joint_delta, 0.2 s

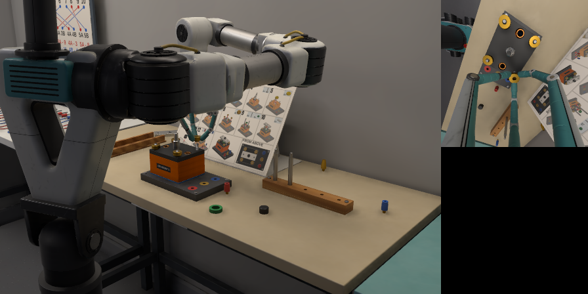R joints 94 29 -83 91 -90 98 -97, 533 -37 134, 0 -1 -100, 93 -36 0, 18, tips 0 -15 198, 13 8 198, -14 8 198. Torso joints 310. Base. Camera -668 -609 532, 88 36 -31, 38 -92 -1

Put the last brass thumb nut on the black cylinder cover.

R494498494501491494502485t499515495i478488490m525486488 B500500500
